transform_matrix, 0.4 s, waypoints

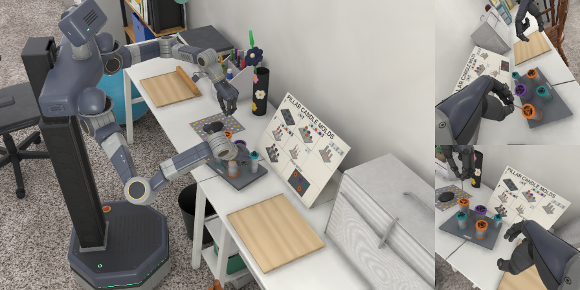R 554 -268 202, -13 22 -97, 87 50 0, 48, tips 15 15 124, 24 78 125, 7 79 125, -10 40 66, -22 40 59. L 565 25 230, 2 -1 -100, -65 76 -2, 4, tips 15 -37 124, 24 -56 125, 6 -56 126, -10 -43 56, -21 -40 52. Base. Camera 376 -1467 1323, 8 76 -65, 99 -11 -1
right matrix: -0.485 0.865 -0.130 0.554 0.836 0.502 0.222 -0.268 0.257 -0.001 -0.966 0.202; gripper: 0.048; thumb: 0.015 0.015 0.124; index: 0.024 0.078 0.125; middle: 0.007 0.079 0.125; ring: -0.010 0.040 0.066; little: -0.022 0.040 0.059
left matrix: -0.764 -0.645 0.020 0.565 -0.645 0.764 -0.014 0.025 -0.006 -0.024 -1.000 0.230; gripper: 0.004; thumb: 0.015 -0.037 0.124; index: 0.024 -0.056 0.125; middle: 0.006 -0.056 0.126; ring: -0.010 -0.043 0.056; little: -0.021 -0.040 0.052
base: 0.000 0.000 0.000

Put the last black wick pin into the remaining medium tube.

right matrix: -0.485 0.865 -0.130 0.553 0.836 0.502 0.221 -0.268 0.256 -0.002 -0.967 0.202; thumb: 0.015 0.016 0.124; index: 0.024 0.077 0.125; ring: -0.010 0.040 0.065; little: -0.021 0.040 0.059
left matrix: -0.764 -0.644 0.053 0.563 -0.645 0.763 -0.030 0.026 -0.021 -0.057 -0.998 0.175; gripper: 0.000; thumb: 0.014 -0.045 0.122; index: 0.023 -0.051 0.123; middle: 0.006 -0.050 0.123; ring: -0.010 -0.042 0.056
